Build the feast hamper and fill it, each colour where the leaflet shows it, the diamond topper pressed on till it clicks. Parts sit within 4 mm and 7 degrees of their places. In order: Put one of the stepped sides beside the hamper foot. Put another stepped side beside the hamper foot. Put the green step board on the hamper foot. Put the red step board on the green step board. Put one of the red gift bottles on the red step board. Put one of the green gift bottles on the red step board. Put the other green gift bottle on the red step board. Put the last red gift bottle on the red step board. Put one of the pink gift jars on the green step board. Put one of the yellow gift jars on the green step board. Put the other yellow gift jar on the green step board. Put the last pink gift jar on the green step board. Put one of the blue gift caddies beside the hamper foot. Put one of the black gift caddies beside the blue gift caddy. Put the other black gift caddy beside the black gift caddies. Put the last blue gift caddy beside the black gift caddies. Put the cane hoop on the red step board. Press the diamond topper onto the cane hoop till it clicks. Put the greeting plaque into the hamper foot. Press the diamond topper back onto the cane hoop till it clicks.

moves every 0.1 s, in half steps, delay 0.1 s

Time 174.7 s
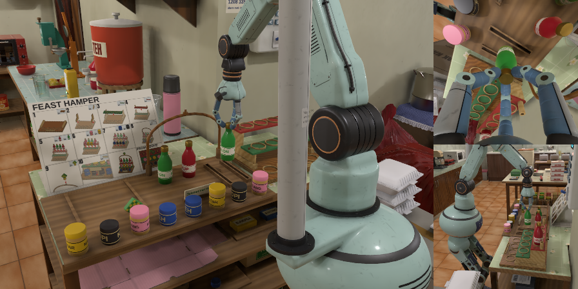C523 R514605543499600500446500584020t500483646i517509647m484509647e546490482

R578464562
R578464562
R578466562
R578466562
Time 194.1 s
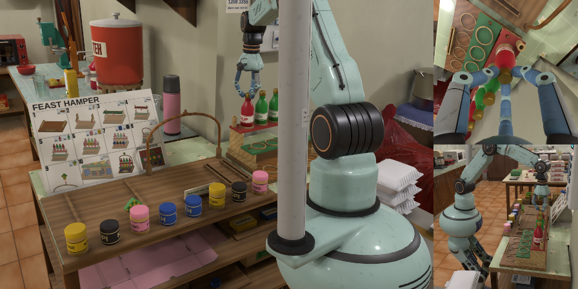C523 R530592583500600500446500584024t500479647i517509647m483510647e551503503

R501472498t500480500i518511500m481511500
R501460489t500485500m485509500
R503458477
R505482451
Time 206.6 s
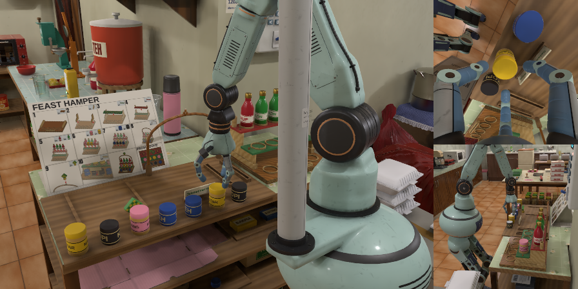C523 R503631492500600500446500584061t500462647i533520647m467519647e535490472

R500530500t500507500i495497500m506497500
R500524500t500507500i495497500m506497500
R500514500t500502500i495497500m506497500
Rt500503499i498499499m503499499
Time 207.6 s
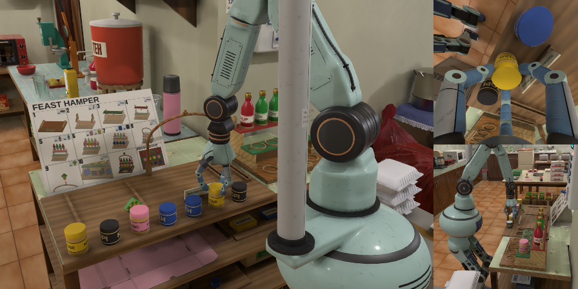C523 R503638492500600500446500584044t500471646i527516646m474515646e530494476

R503464504
R511436517
R522420531
R536426552498502499500
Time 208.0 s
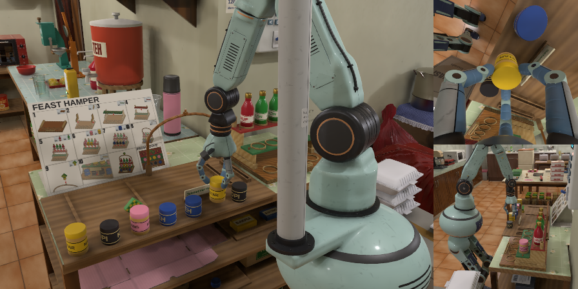C523 R505630494500600500446500584044t500471646i527516646m474515646e536489472

R551438571
R559458582
R560472589
R564484591
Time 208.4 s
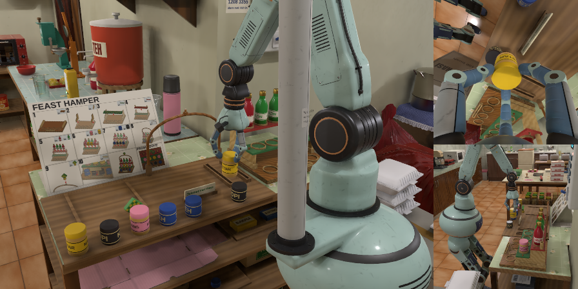C523 R515617508499600499446500584044t500471646i527516646m474515646e549484469

R567490593
R567494593
R565496594504500497500
R565496594
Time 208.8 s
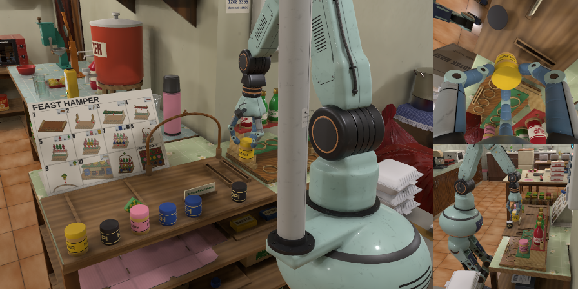C523 R529614527499600499446501584044t500471646i527516646m474515646e552486476

R567494593
R566494594
R566496594
R565496592
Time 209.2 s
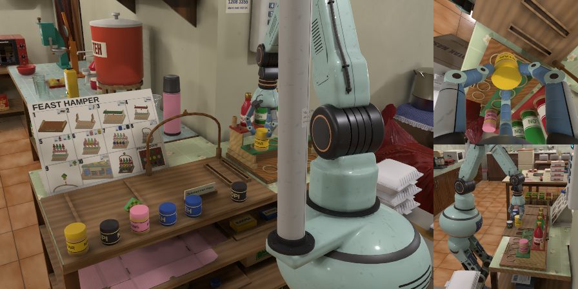C523 R543612547499600500446500584044t500471646i527516646m474515646e556490486

R565494592
R564494591
R565496592501500498500
R561504587
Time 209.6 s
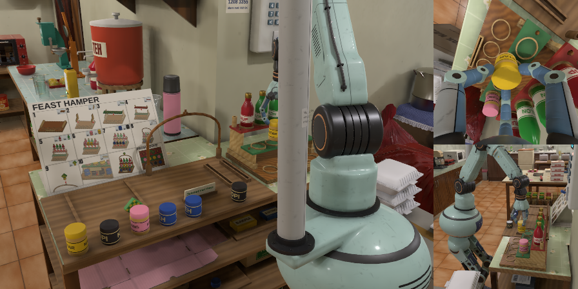C523 R557611567499600499446500584044t500471646i527516646m474515646e561497498

R557510581
R541520557
R520526531
R506518510
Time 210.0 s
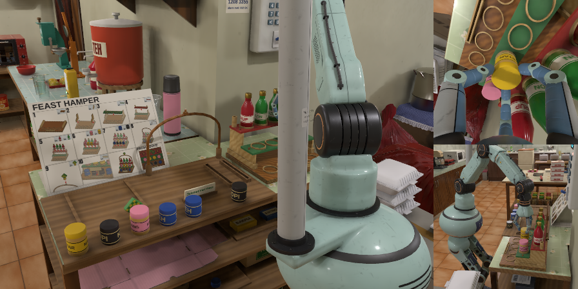C523 R569613583500600499446501584044t500471646i527516646m474515646e566506509

hold
R500500500
hold
Rt500509497i490492496m510493496
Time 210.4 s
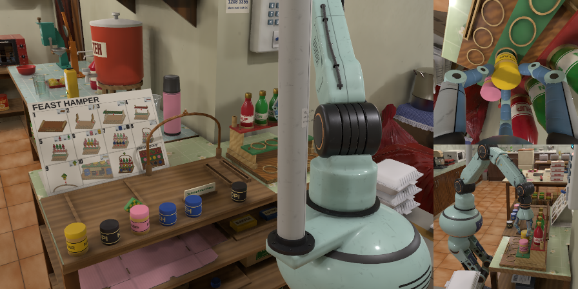C523 R570616585500600500446500584044t500471646i527516646m474515646e567508510

R498508499t500507498i491493497m509494497
R498518499i492494497m508495498
R498522499t500506498i493495497m507495498
R498518499m507496498
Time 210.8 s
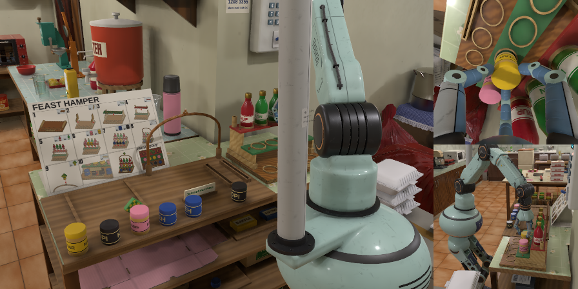C523 R570618585500600500446500584045t500470647i527516646m474515647e566509511

R500514500i494495498m506496498
R500510500
Ri494496498
Rt500506498
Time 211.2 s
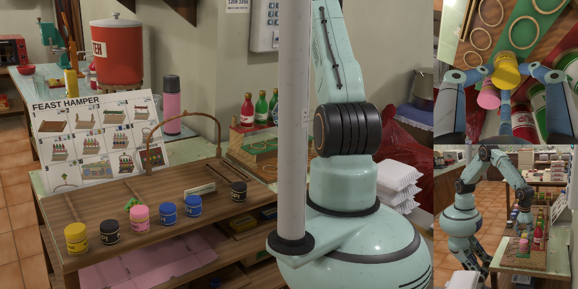C523 R569621585500600500446500584045t500470647i527516646m474515647e566510512

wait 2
Rt500503499i497498499m503498499
R500500500t500501500i500500501m501500500
Rt500498500i502501500m498501500
R499498502t500496500i504502500m496502500
R499486502t500489500i509505500m490505500
R496470498t500489500m491505500
R486462484t500493500i505503500m494504500
R470464467
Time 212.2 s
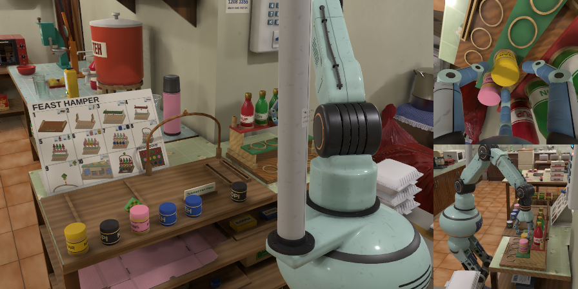C523 R569617585500600500446500584064t500460647i535520647m466520647e566509511

R446474448
R429490432
R421500422
R420506419
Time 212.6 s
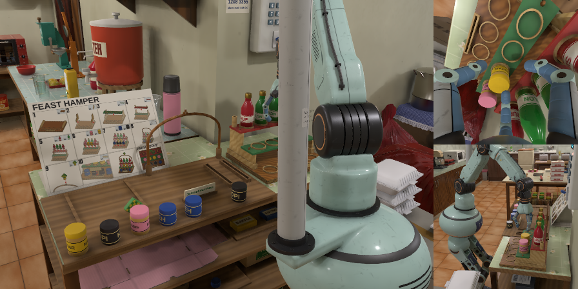C523 R558612574500600500446500584068t500458647i536521647m464521647e561500502

R421506422
R421506422
R421506422
R421506422
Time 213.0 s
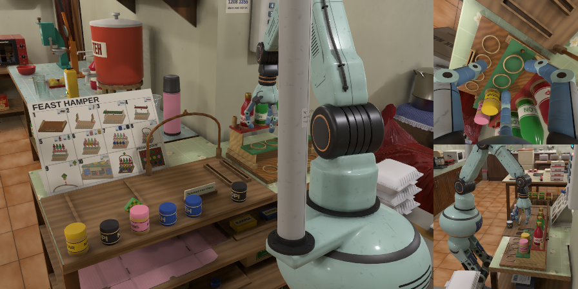C523 R541613557500600501446500584068t500458647i536521647m464521647e554494492

R418506422
R419508421
R421506422
R421506422
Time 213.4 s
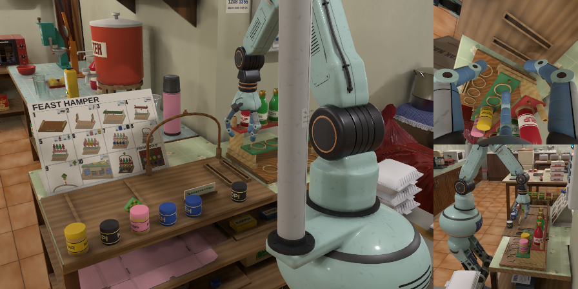C523 R524615540501600500446500584068t500458647i536521647m464521647e548490484

R423506422
R420506423
R418506422
R419506421
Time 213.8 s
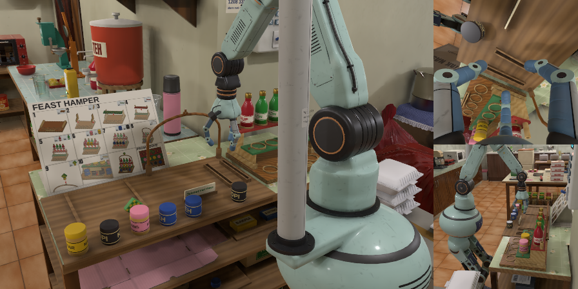C523 R506616523501600501446500584068t500458647i536521647m464521647e543489477

R421508422
R419508421
R419506421
R420506423
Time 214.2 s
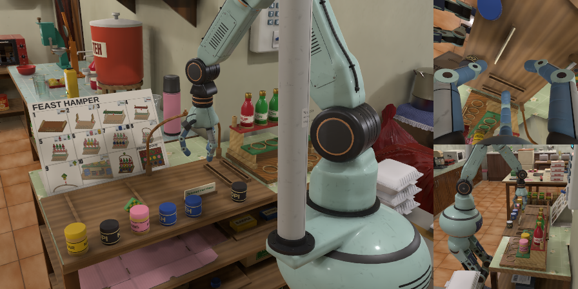C523 R489618506501600501446500584068t500458647i536521647m464521647e535490472

R420506423
R419506421
R419506421
R421508422
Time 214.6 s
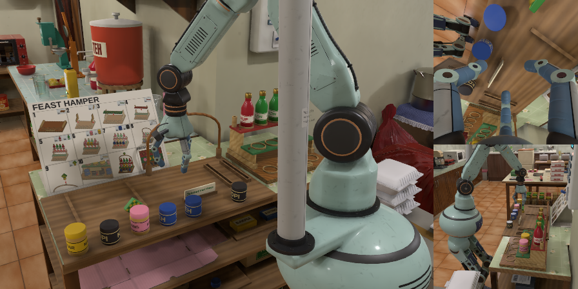C523 R472619489501600501446500584068t500458647i536521647m464521647e526493467

R420508423499498502500
R418506422
R421506422
R421506422
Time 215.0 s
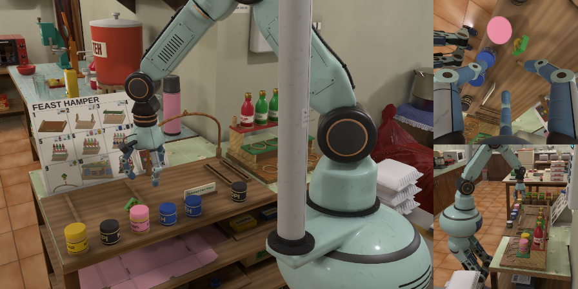C523 R454620472501600501446500584068t500458647i536521647m464521647e516498461

R421506422
R421506422
R421508422
R421508422
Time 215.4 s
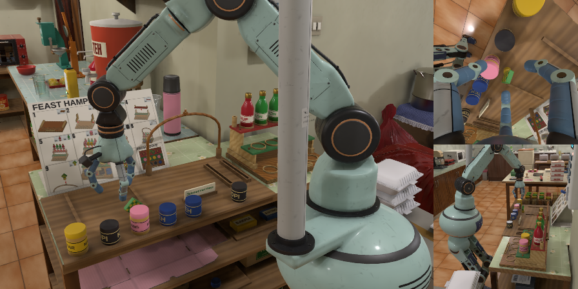C523 R437622455501600501446500584068t500458647i536521647m464521647e505505453

R425514426
R433522434
R454528454
R476530477
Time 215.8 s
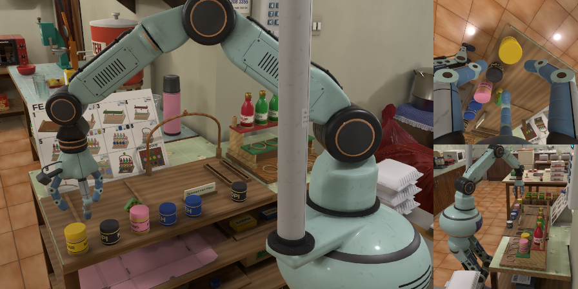C523 R420625439501600501446500584068t500458647i536521647m464521647e494517445

R491518491
R498506499
R501500503499500502500
hold
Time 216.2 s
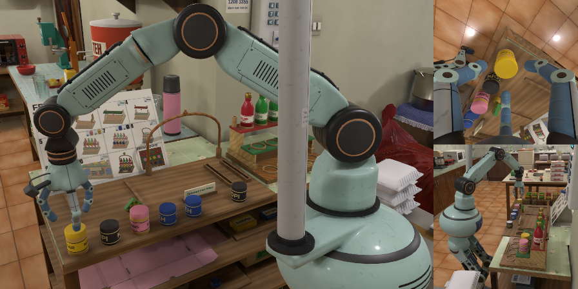C523 R417629436501600501446500584068t500458647i536521647m464521647e491522443

R500502500t500505500i496498500m504497500
R501512503
R502522505497500501500t500505500i496498500m504497500
R502530505t500505500i496497500m505497500
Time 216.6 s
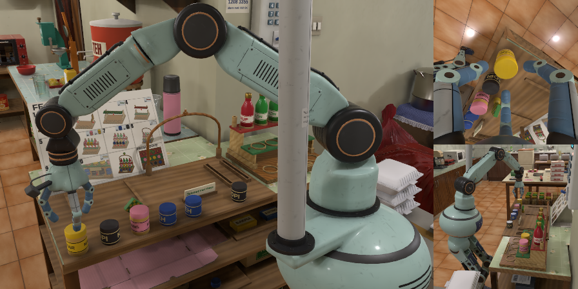C523 R417630436500600500446500584062t500461647i534520647m466520647e491522443

R501534503t500505500i496497500m505497500
R500532500t500505500i496497500m505497500
R500526500t500505500i496498500m505497500
Rt500505500i496498500m505497500
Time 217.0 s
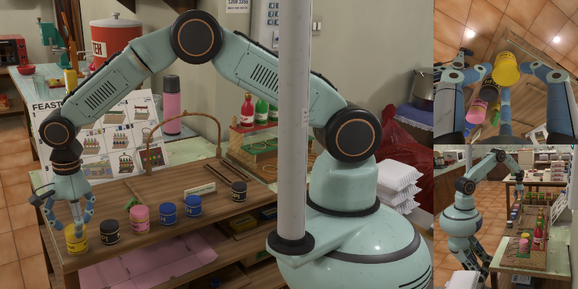C523 R417637437500600499446501584051t500467647i530517647m471516647e489525444

R502504501t500501500i496498500m501500500
Rt500502499i498499499m503498499
R500502500t500506498i494496498m507496497
Rt500510497i490494496m511493496
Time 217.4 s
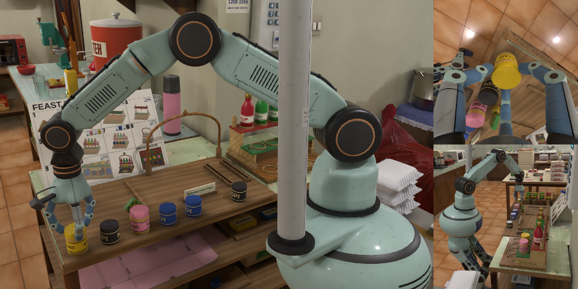C523 R417638437500600499446501584046t500469647i528516647m473515647e489526444

Rt500510497i488494496m512493496
R500498500
R500484500
R503464504i489493496
R513438514
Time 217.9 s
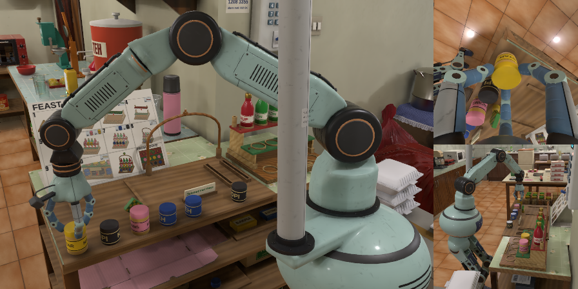C523 R418636437500600499446501584044t500470647i527516646m474515647e489525444

R527420527
R545424548500502500500
R560440562
R569458571
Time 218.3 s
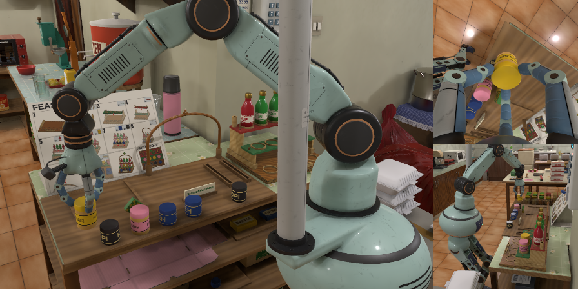C523 R425621445499600499446500584044t500470647i527515646m474515647e497513448

R574474576
R575486577
R578492580
R576496579
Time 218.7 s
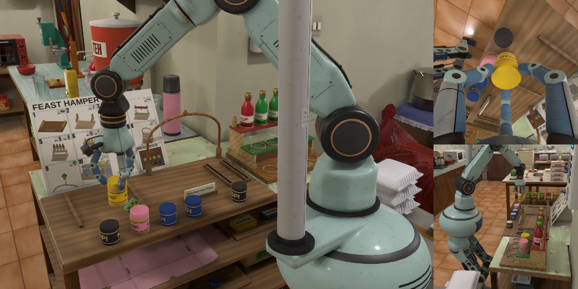C523 R441616461499600499446500584044t500470647i527515646m474515647e509501455

R576496579
R577496578
R577498578
R576498579
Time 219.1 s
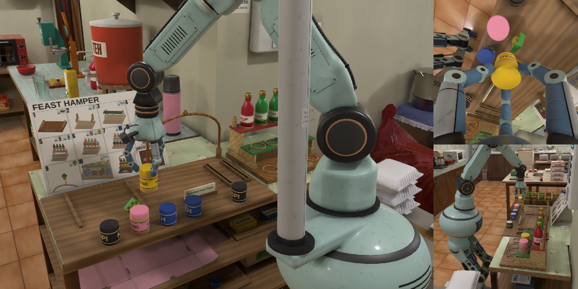C523 R458615478499600499446500584044t500470647i527515646m474515647e520495462

R576496579
R576496579
R579496578
R576496579
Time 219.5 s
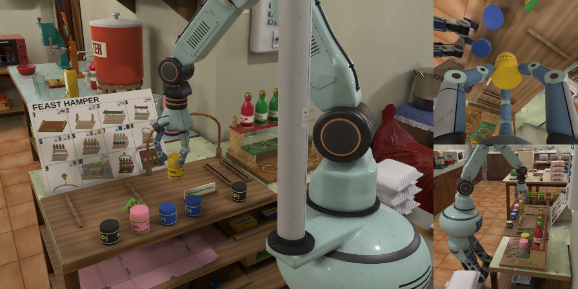C523 R475615495499600499446501584044t500470647i527515646m474515647e530491468

R576496579
R576496579
R577498578
R577498578
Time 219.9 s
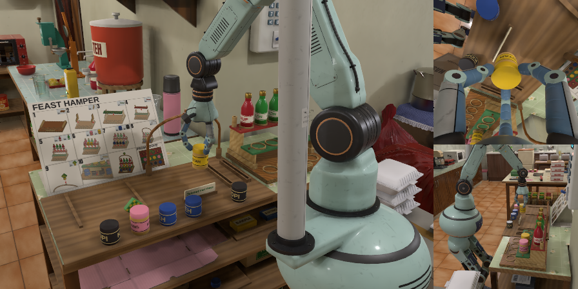C523 R492614512499600498446501584044t500470647i527515646m474515647e538489473

R576496579
R576496579
R575496581
R577496582
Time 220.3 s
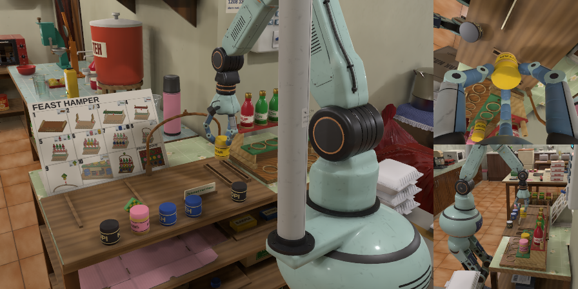C523 R509613529499600498446501584044t500470647i527515646m474515647e544489478

R578496580
R577498578504500497500
R574498578
R574496578501500498500
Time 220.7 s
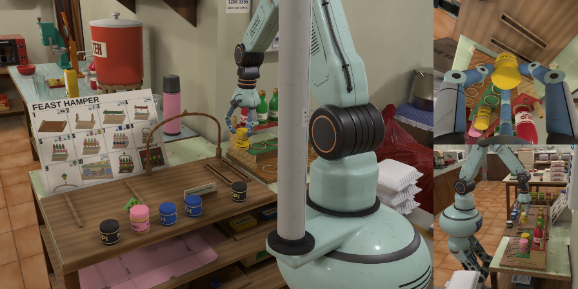C523 R526613546499600499446500584044t500470647i527515646m474515647e549491485

R577496582
R578498580
R577500578
R574504576
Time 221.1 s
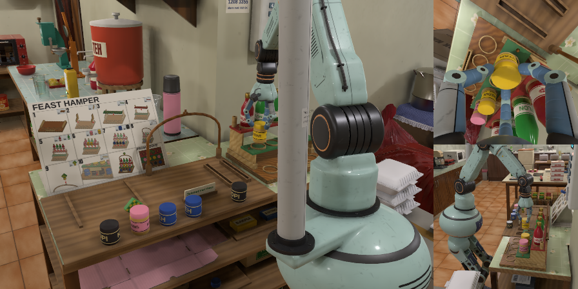C523 R543612563499600499446500584044t500470647i527515646m474515647e555495495

R565512567
R543522547
R523526525
R509516509
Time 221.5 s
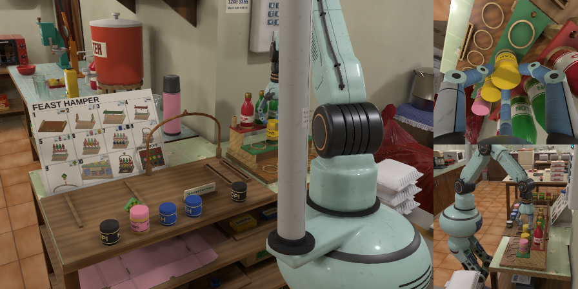C523 R555616575499600499446501584044t500470647i527515646m474515647e560502504

Rm511492496
R498500499
hold
hold
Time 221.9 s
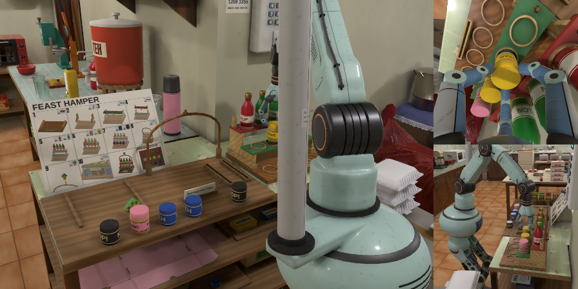C523 R556617576499600499446500584044t500470647i527515646m474515647e560504506

hold
R498502499t500508497i491494497m509494496
R496508498t500507498i493494498m508495497
R496512498t500506498i493495498m507495497
R500514500i494495498m507495498
R500514500t500506498i494496498m506496498
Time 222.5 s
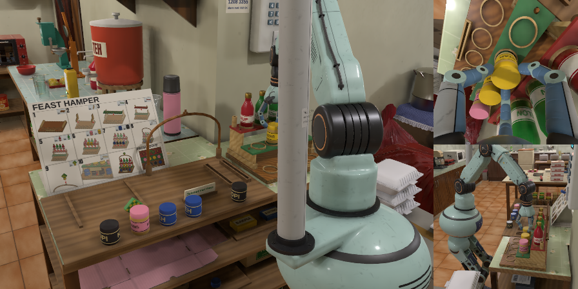C523 R555619576499600499446500584045t500470647i527515646m474515646e560504506

R501512498
Rt500505498
Ri495496498m506496498
R500502500t500505499
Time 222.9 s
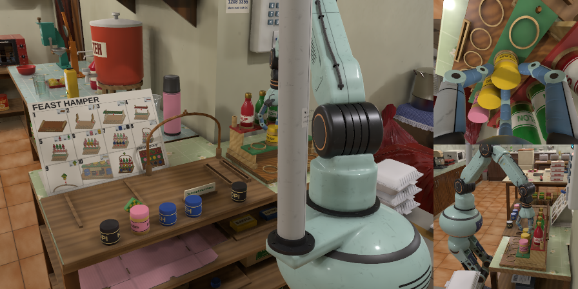C523 R555621576499600499446500584045t500470646i527515646m474515647e560505507

Rm505496498
Rt500504499i496497499m504497499
Rt500501500i499499500m501499500
R500500500t500499500i501501500m499501500
Rt500497500i503502500m497502500
R500498500t500495500i504503500m496503500
R500486500t500490500i509505500m491505500
R499472497i506504500
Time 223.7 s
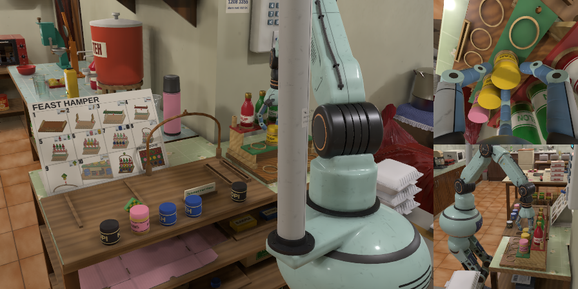C523 R555620575499600499446500584054t500465647i531518646m470517647e560505507

R488462487m495503500
R474462471
R455476448
R437492430
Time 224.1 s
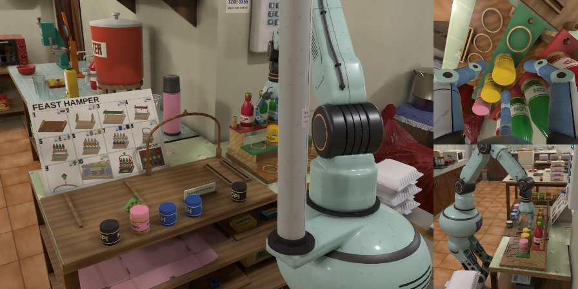C523 R552613571499600500446500584067t500458647i536521646m464521647e559501502

R430502422
R429506419
R429508419
R429508419
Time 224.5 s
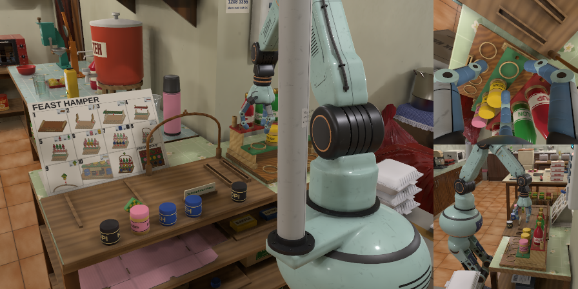C523 R537613554500600500446500584067t500458647i536521646m464521647e554494492

R428508421
R428508421
R429508419
R429508419
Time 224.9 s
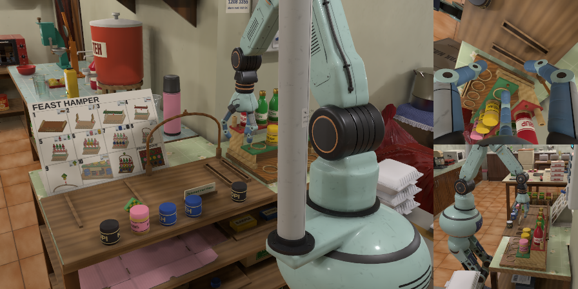C523 R521615537500600500446500584067t500458647i536521646m464521647e548490484

R429508419
R430508422
R430508422
R428510421
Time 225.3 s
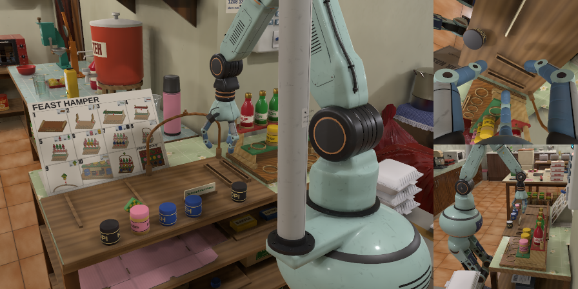C523 R505617519500600500446500584067t500458647i536521646m464521647e543489477

R428508421
R431508420
R429508419499500502500
R429510419
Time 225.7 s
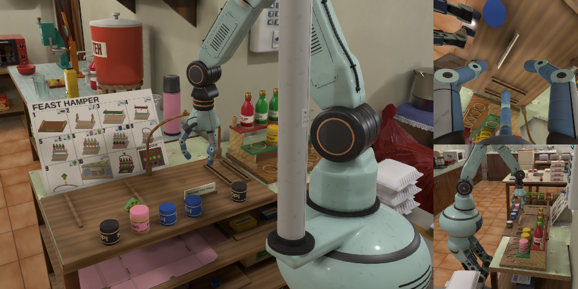C523 R490619502500600500446500584067t500458647i536521646m464521647e537489472

R428510421
R428508421
R427508418
R428508421
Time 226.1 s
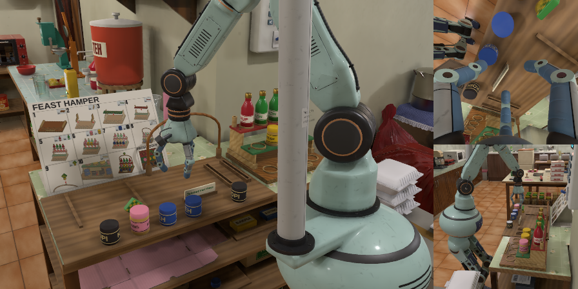C523 R474621485500600501446500584067t500458647i536521646m464521647e528491466

R428510421
R430510422
R434516426
R441524432
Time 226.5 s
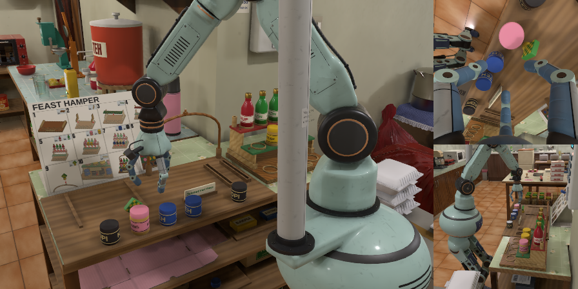C523 R459623467500600501446500584067t500458647i536521646m464521647e519495460

R460530455
R478530477
R492518494
R498506499
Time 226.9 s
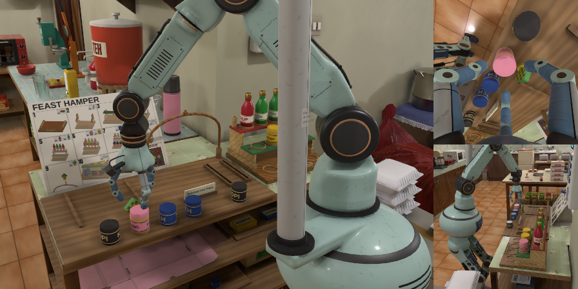C523 R451629459500600500446500584067t500458647i536521646m464521647e510501456

hold
hold
R504512502t500505500i496498500m505497500
R506524501
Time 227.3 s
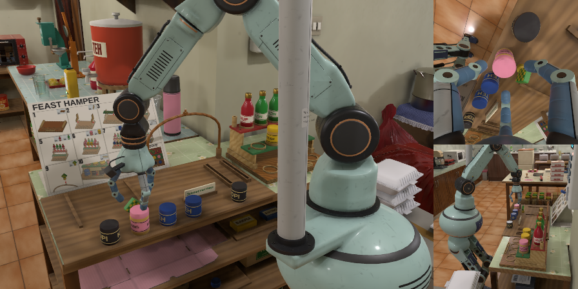C523 R451629459500600500446500584067t500458647i536521646m464521647e509501456

R504532500t500505500i496498500
R502532501t500505500i496497500m505497500
R502530501t500505500i496497500m505497500
R500526500t500505500i496497500m505497500
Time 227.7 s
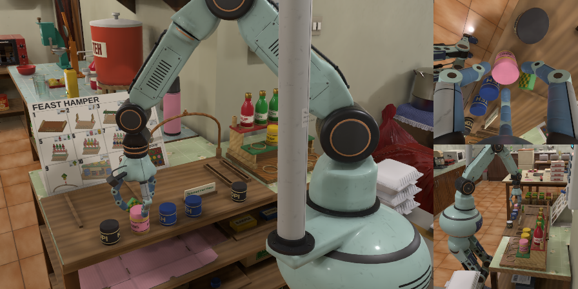C523 R452636459500600500446500584054t500465647i531518646m470517647e506504457

R501514498t500505500i496498500m505497500
Rt500505500i496498500m505497500
R500500500t500501500i499500500m501499500
Rt500504499i495497499m505497498
Rt500507497i491495497m510494496
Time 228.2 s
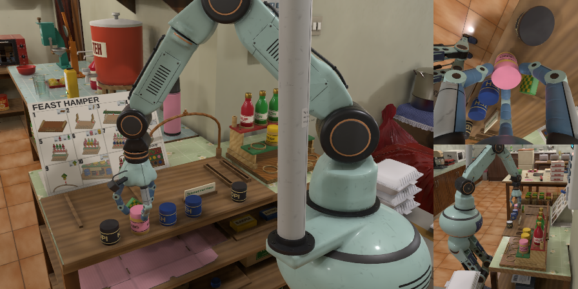C523 R452638459500600500446500584047t500469647i528516647m473515647e505506457

Rt500510497i488493496m512493495
R500498500t500509497
R500484500
R501466503
R510442512
R521426524
